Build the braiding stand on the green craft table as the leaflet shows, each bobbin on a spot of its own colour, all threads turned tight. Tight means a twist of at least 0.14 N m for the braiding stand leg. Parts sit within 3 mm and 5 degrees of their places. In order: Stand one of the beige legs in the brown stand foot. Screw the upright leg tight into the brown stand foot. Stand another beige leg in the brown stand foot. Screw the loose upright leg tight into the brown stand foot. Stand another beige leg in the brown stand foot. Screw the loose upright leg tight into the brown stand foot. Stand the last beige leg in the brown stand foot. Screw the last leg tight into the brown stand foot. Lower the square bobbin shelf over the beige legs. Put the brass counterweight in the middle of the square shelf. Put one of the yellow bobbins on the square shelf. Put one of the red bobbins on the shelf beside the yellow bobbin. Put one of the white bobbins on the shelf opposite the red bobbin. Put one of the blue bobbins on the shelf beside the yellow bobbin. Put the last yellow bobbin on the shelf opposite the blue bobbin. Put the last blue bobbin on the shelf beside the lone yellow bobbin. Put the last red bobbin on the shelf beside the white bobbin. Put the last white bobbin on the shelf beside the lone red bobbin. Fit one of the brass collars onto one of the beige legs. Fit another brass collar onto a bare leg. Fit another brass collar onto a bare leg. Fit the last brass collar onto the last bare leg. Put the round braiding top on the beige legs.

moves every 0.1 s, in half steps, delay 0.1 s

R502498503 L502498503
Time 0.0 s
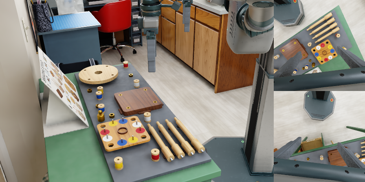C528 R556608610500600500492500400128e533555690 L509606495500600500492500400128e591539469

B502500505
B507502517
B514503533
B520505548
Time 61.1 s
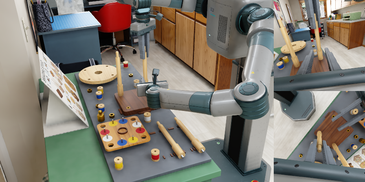C528 R503634579500600500428500431019e483572661 L506651555491521597600498509040e586619451

R503498500498654501500 L523516400451494490500
R503498500500654500500 L525516399451494490500
R503498500500654500500e506472501 L524516397451494490500
R503498500500654500500 L526514398451494490497
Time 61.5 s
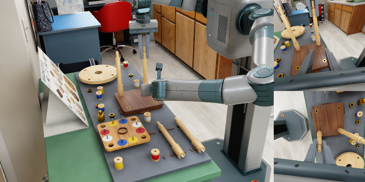C528 R503634579500600500400500507019e483568661 L510654539490546588599496514040e592604445

R503498500498654501500 L526514398449494490500
R504498502498654501500 L525514396449494490500
R503498500500654500500e509468498 L525512396449494490500e518442494
R503498500500654500500 L525512396451494490500e516450495
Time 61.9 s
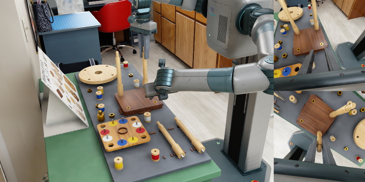C528 R503634579500600500438500579019e484563662 L513657523490568572598495518037e598594443

R503498500500654500500 L527510395451494490500e513452497
R503498500498654501500 L526510393451494490500e512456499
R503498500500654500500 L527510392450494491500
R503498500500646500512 L526510393450494491500
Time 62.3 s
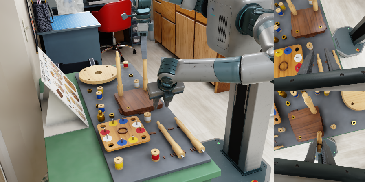C528 R503634579500600500517500599019e486558662 L517659506492585552597495523037e601586442

R503498500500608500500 L525512399449494490500
R502498503500556500500 L524518407450494488497
R501500504500482500500 L519528421451494490500
R501500504500420500500 L516538436454494490500
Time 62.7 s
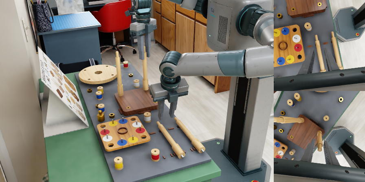C528 R503634579500600500571500571031e488554661 L521661491494595530596497527034e603582442

R501500504500376500500e489530499 L511542456458494492500
R501498502500356500500 L509542473468496495500
R502498503500350500500 L504530486479498496500
R502498503500348500500 L503516495489498499500
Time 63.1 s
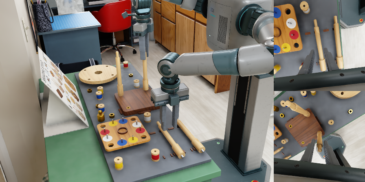C528 R503634579500600500529500596031e486557662 L523668480499600505595499531034e599580443

R502498503498346501500
R501500502500346500500e490534497
R502500503500346500500
R501498502500346500500
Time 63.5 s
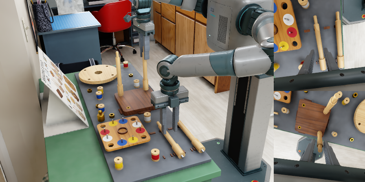C528 R503634579500600500448500586031e485563662 L523670479500600500595500531034e597581443

R501498502500346500500
R500498503500346500500e493530498
R501498504500346500500
R502498503500346500500
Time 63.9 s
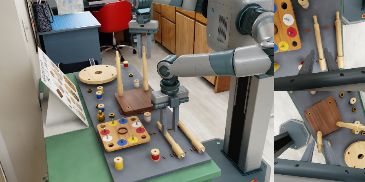C528 R503634579500600500402500519031e483568661 L523670479500600500595500531034e597581443

R502500503500346500500
R502500503500348500500e496526495
R501500502500348500500
R501498502500346500500
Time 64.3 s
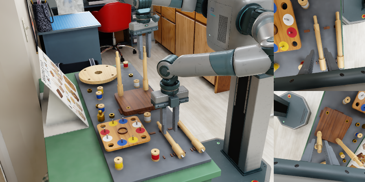C528 R503634579500600500414500448031e483572661 L523670479500600500595500531034e597581443

R502498503500346500500
R502498503500346500500
R501498504501346502500e496524495
R500500503501346502500
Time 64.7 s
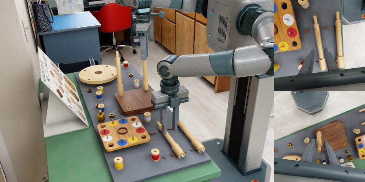C528 R503634579500600500491500400031e482576661 L523670479500600500595500531034e597581443

R501498502501346502500
R502498503500346500500
R502498503500346500500e499518496
R501498504500354500500
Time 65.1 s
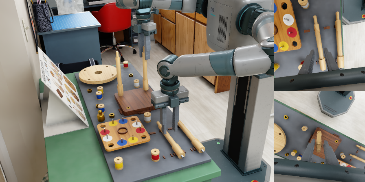C528 R503634579500600500568500427031e482580660 L523670479500600500595500531034e597580443

R501498504500394500500
R501498502500438500500
hold
R501500502
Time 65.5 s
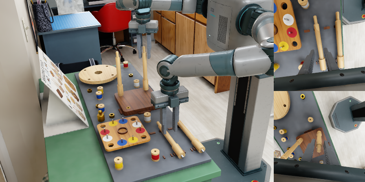C528 R503634579500600500598500482031e482581660 L523670479500600500595500531034e597581443

hold
hold
R501498504500500500469 L504516505
R502498506501510502500 L504536505
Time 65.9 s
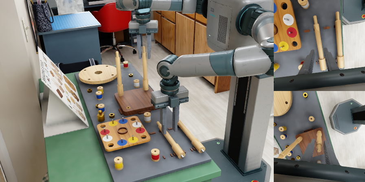C528 R503634579500600500599500486031e482582659 L523670479500600500595500531034e597581443

R504498505500548500500 L504548505
R504498505500592500500 L502550503e481514505
R504498505500628500500 L502544503e481514505
R504498505500646500500 L504540505
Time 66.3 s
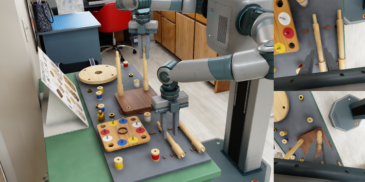C528 R503634579500600500594500467019e482581660 L523677480500600500595500531034e596583443

R504498505500652500500 L504528502
R504498505500654500500e502478503 L502516503500498500466
R504498505500654500500
R505498503500656500500 L501500502
